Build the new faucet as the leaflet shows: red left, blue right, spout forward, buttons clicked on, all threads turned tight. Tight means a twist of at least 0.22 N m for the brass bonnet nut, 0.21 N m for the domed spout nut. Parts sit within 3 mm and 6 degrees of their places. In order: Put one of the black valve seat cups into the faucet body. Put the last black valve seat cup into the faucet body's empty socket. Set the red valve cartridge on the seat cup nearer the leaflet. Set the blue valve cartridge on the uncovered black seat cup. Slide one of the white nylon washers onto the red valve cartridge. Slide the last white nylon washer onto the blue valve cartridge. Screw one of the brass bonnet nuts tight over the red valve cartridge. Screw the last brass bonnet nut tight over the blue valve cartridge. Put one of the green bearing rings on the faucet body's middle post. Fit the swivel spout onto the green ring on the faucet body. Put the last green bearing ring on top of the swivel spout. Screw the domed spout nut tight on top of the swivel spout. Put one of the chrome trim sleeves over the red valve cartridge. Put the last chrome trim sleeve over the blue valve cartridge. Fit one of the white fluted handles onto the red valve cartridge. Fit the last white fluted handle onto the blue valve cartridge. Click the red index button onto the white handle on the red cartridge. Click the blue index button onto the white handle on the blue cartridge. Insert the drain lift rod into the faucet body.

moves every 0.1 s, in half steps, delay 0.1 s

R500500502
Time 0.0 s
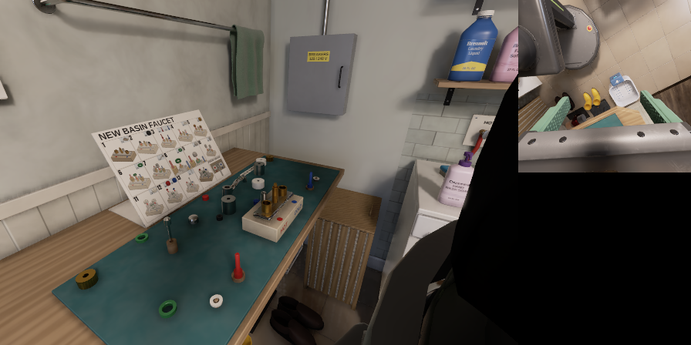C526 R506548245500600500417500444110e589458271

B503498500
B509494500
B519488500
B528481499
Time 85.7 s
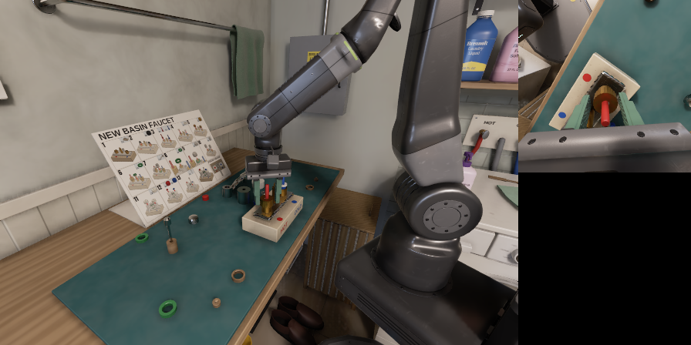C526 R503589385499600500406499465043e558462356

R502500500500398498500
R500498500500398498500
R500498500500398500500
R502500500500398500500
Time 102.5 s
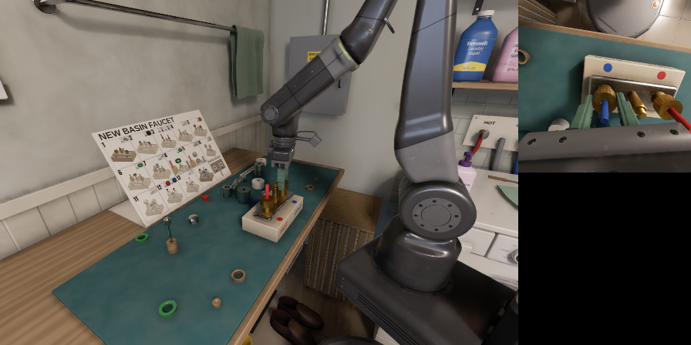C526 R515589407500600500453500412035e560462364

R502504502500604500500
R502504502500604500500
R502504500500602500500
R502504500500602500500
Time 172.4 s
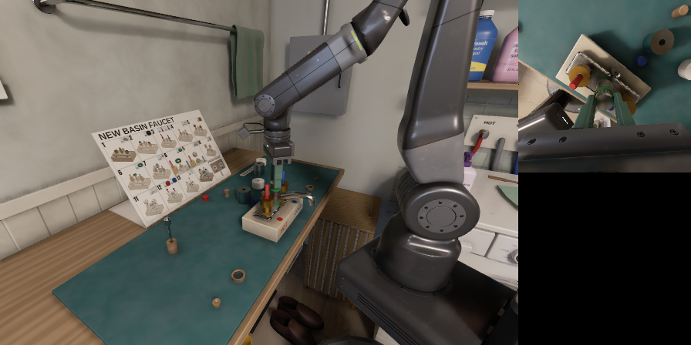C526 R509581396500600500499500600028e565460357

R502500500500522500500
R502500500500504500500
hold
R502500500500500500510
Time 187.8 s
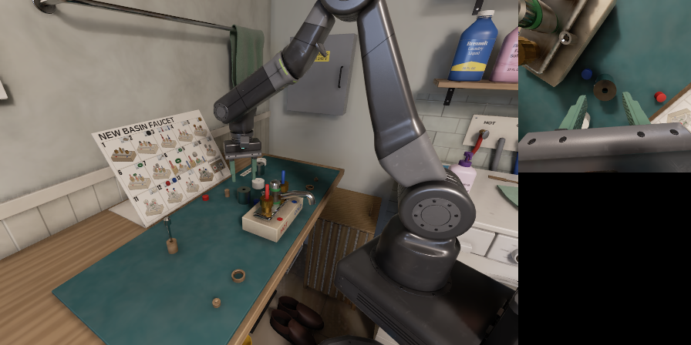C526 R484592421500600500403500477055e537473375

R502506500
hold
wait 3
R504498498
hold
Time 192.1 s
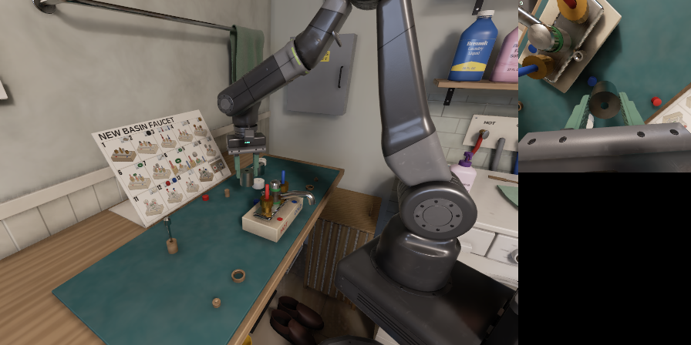C526 R489579412500600500403500476044e551465365

R537440427
R540448421
R542460422
R539474427
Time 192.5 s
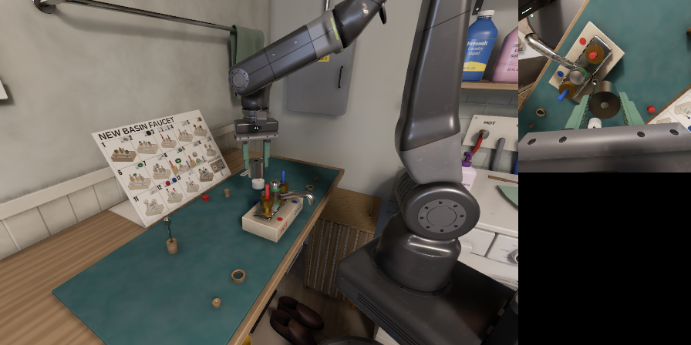C526 R497567395500600500403500476044e568460355

R527496446
R517512467
R507514487
hold
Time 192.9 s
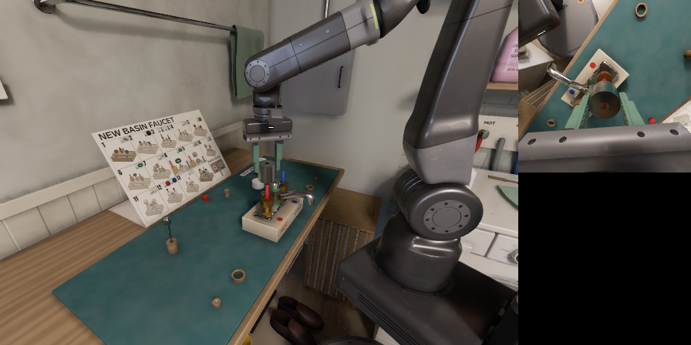C526 R503567385500600500403500476044e574459352

hold
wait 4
R500500500
hold
hold
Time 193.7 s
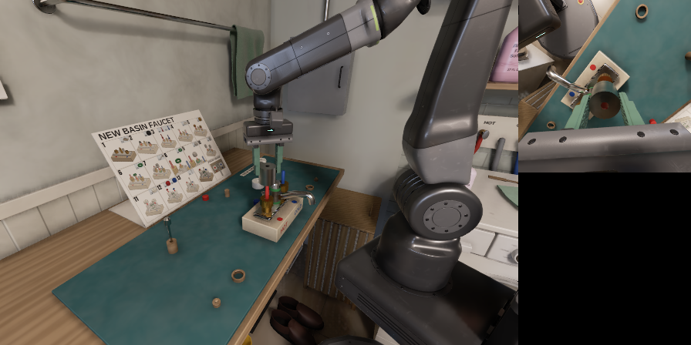C526 R503567385500600500403500476044e573459352

hold
R502518500
R502538500
R500546500
R500544500
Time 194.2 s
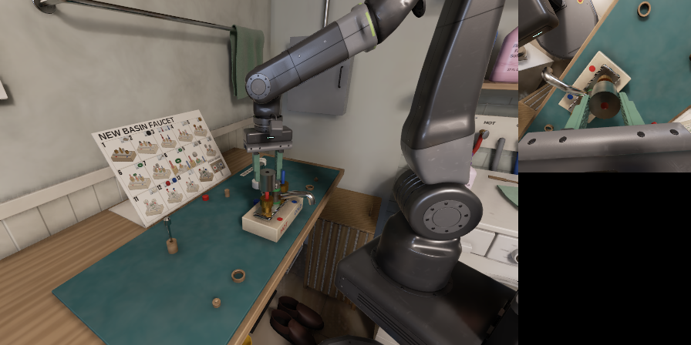C526 R502574385500600500403500476044e569459353

R502534500
R502524500
R502522500
R502524500
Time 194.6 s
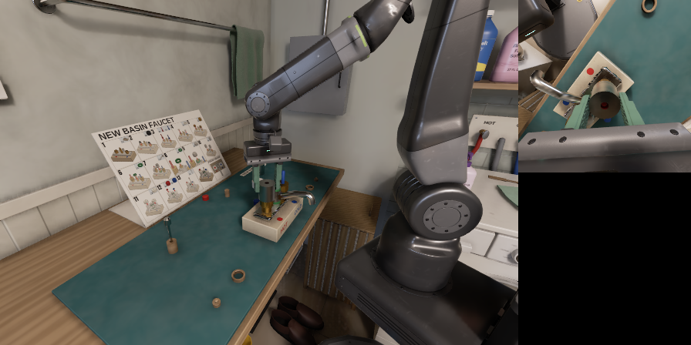C526 R502581385500600500403500476044e564460354

R502530500
R502534500
R502530500
R502522500
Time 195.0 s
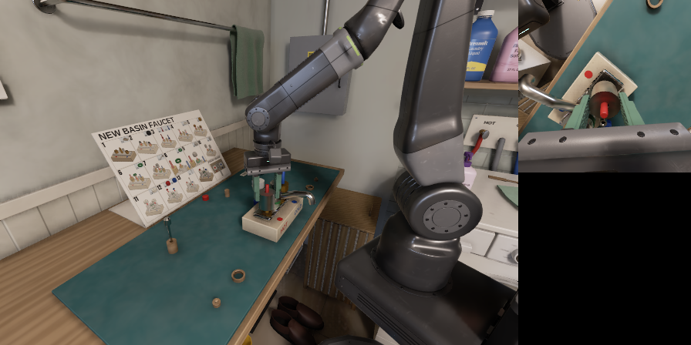C526 R502588385500600500403500476044e559462356

hold
hold
hold
R500500500500500502510
R500500500500500502508
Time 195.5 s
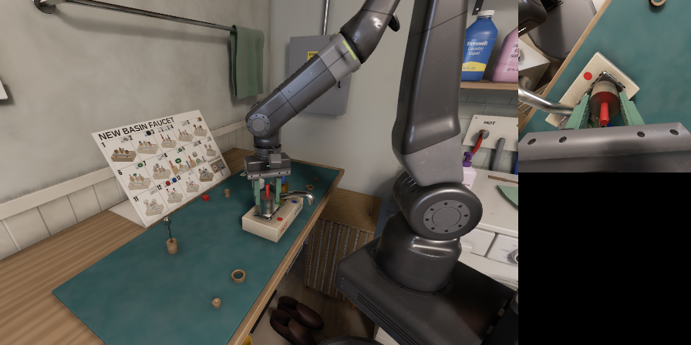C526 R502589385500600500403500476044e558462356

hold
hold
R502500500
hold
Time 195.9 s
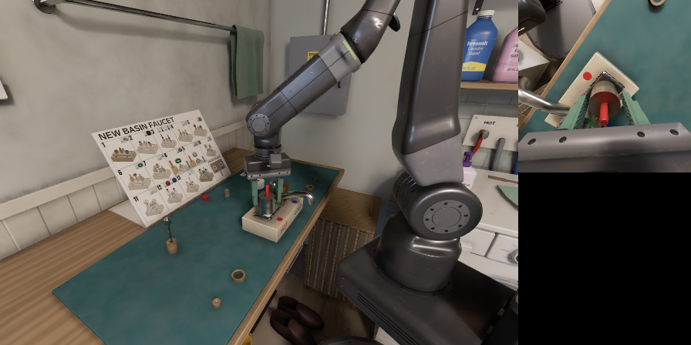C526 R502589385500600500403499476052e558462356

hold
hold
R502476500
R502450500
R502438500
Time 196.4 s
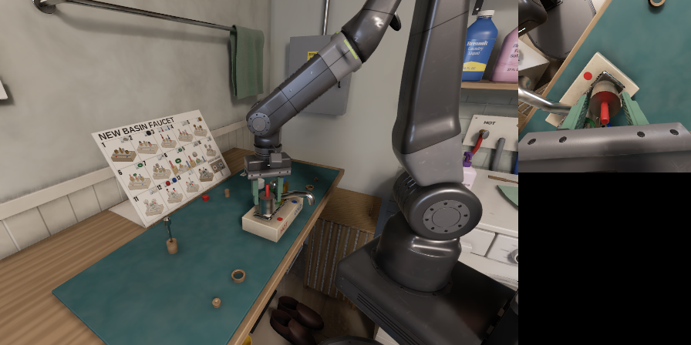C526 R502586385499600500403499476052e562461355

R501438506500500500503
R499450534
R498468568
R495488592
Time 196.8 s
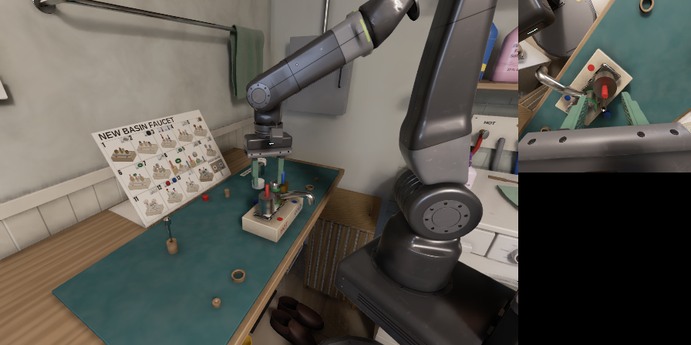C526 R502574390499600500403499476052e567460355

R494498604
R496504610
R496508610
R496510610
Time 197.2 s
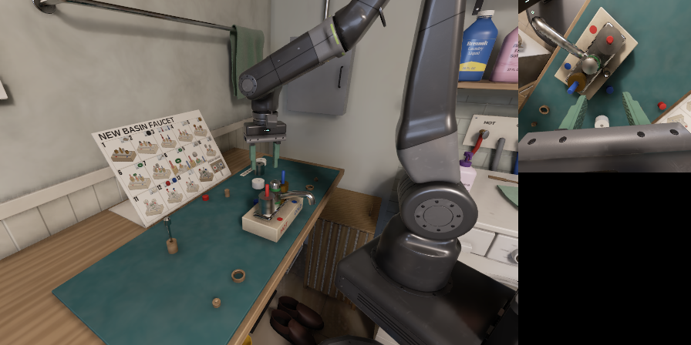C526 R501573413499600499403499476055e558463365

R496512610
R496514608
R496516606
R496518606
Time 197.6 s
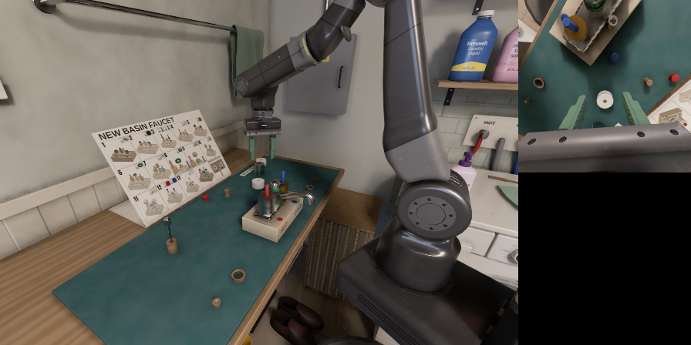C526 R500576437499600499403499476055e549469379

R494520606
R494524604
R496530602
R497536594
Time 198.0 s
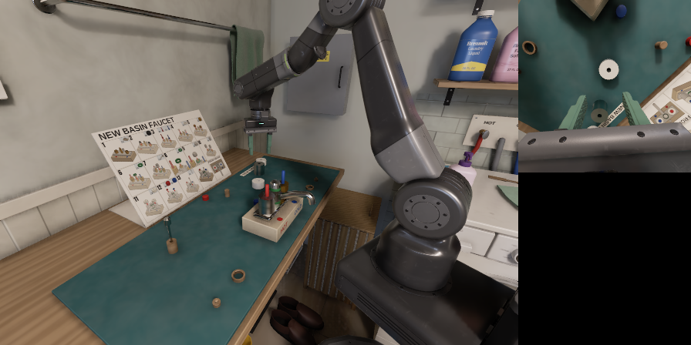C526 R498582460499600499403499476055e542479395

R498542584
R498544558
R499538532
R501520512
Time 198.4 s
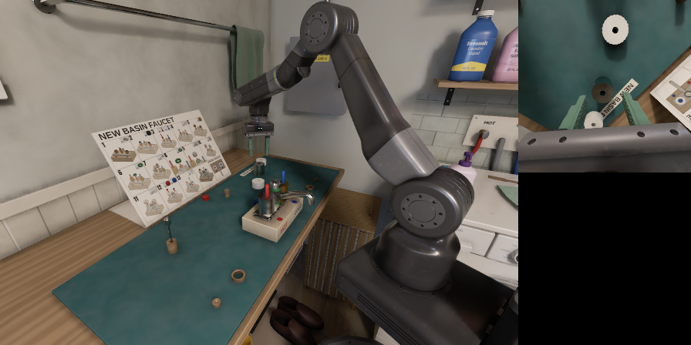C526 R497591476500600499403499476055e537488406

hold
hold
hold
hold
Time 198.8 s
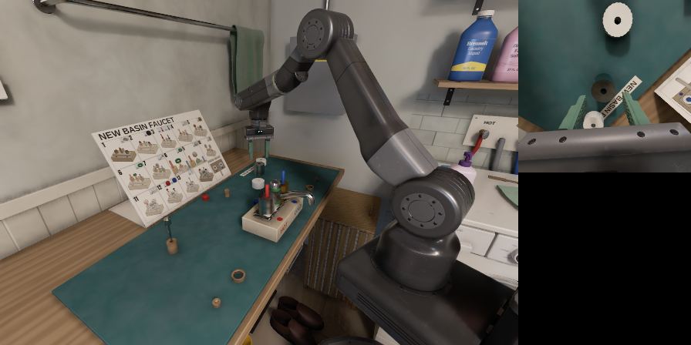C526 R497593477499600500403499476055e537488407

hold
R500498496
hold
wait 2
R502514498
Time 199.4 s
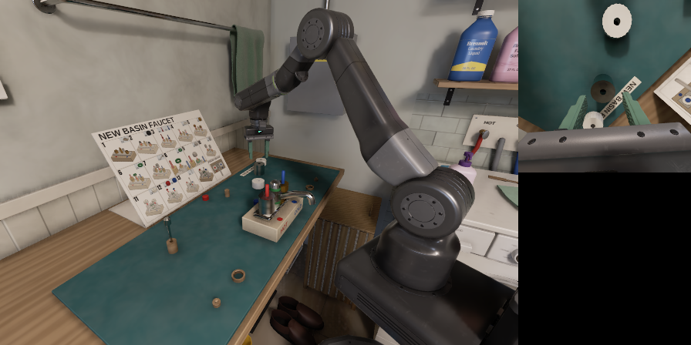C526 R497593477499600500403499476055e537488406

R504530496
R504540496
R504538498
R502532498
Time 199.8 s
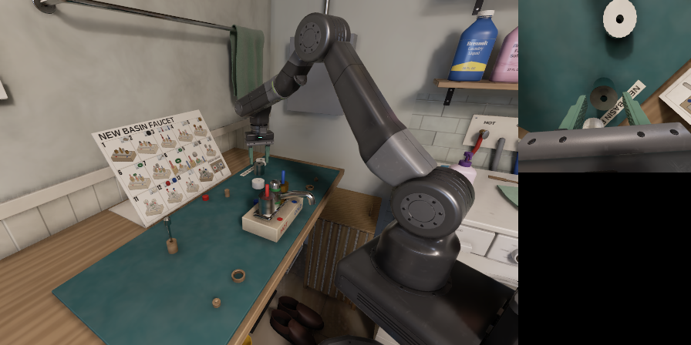C526 R498601477499600500403499476055e535491409

R502522498
R502512498
hold
hold
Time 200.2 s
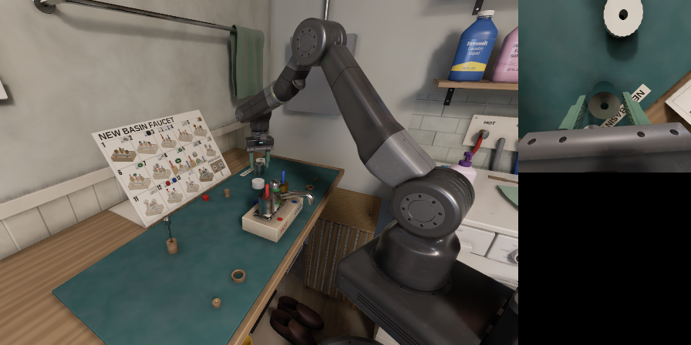C526 R498604477499600500403499476055e534492410

R500498498500502498460
R500498498500502498460
R500498498500500500460
hold
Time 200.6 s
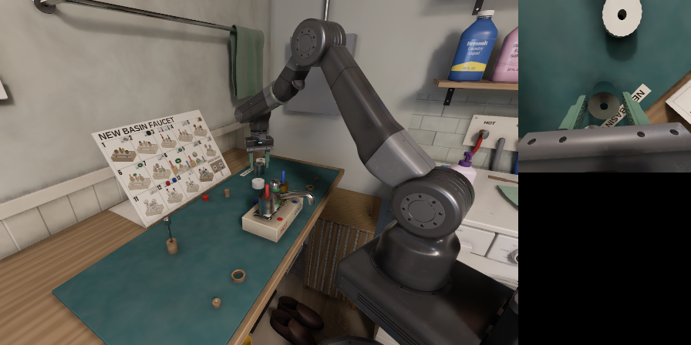C526 R498604477500600500403500476055e534492410

hold
R502500500500500500490
R502498500500500500490
R502498500500500500490
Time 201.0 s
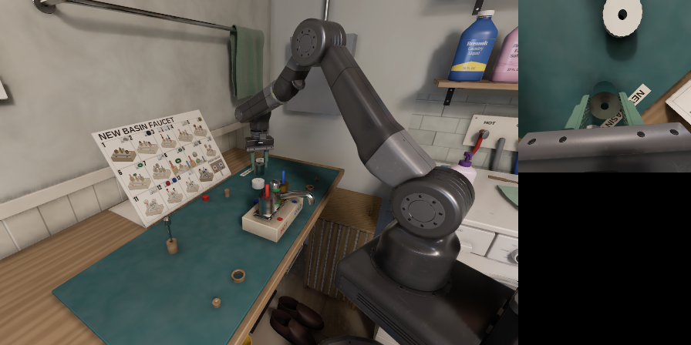C526 R498604477500600500403500476043e534492410

hold
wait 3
R500478496
R503456490
R506434474
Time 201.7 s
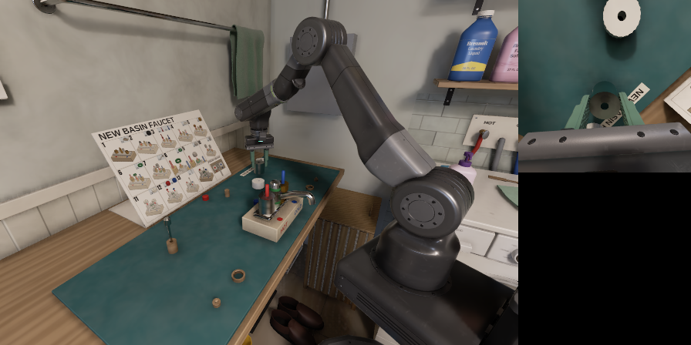C526 R498599476500600500403500476043e535490408

R512422457
R516420439
R521428426500500500500
R522440416
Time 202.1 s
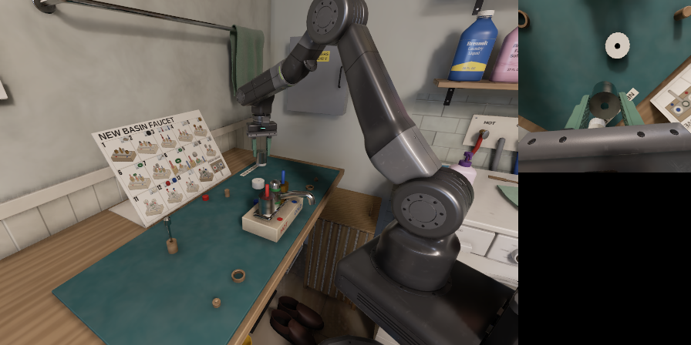C526 R501583464500600500403500476043e543478395

R522448412
R523454408
R525458406
R525464404
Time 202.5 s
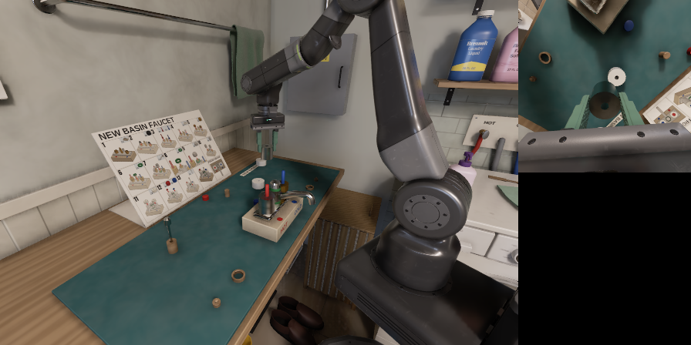C526 R506573444500600500403500476043e553467379

R525468402
R526472400
R528476400
R525482404
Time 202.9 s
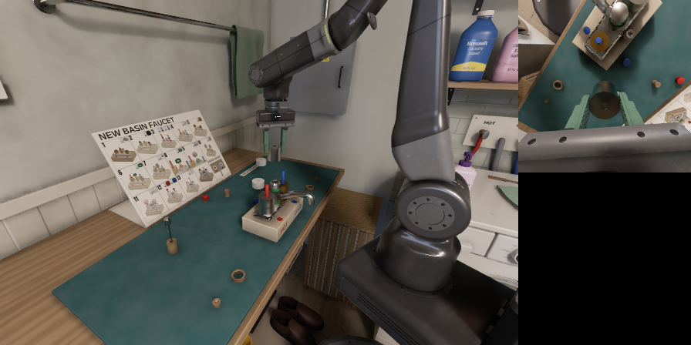C526 R511567422500600500403500476043e565461364

R522488414
R518498433
R512506457
R506506478
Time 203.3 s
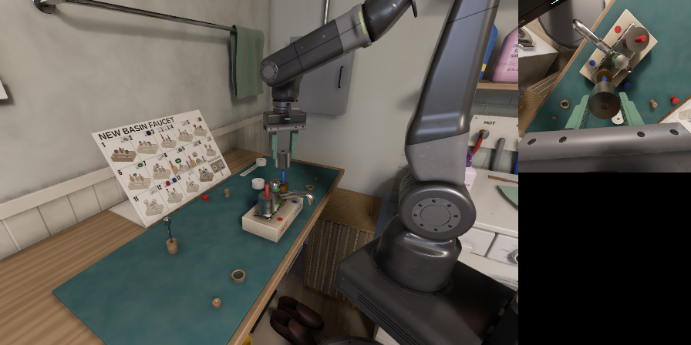C526 R515566408500600500403500476043e574459356

hold
R500500500
hold
hold
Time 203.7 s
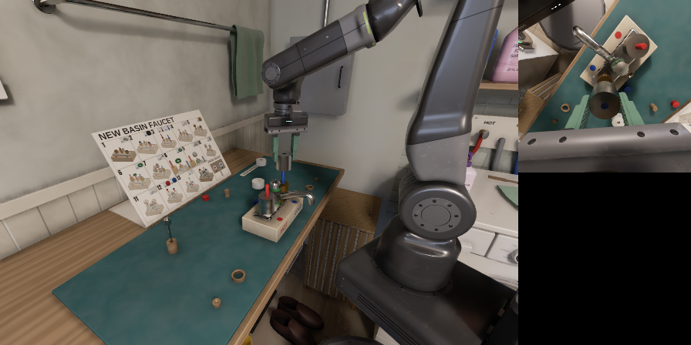C526 R515567407500600500403500476043e575459356

hold
R502500502
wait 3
R500518500
R500538498
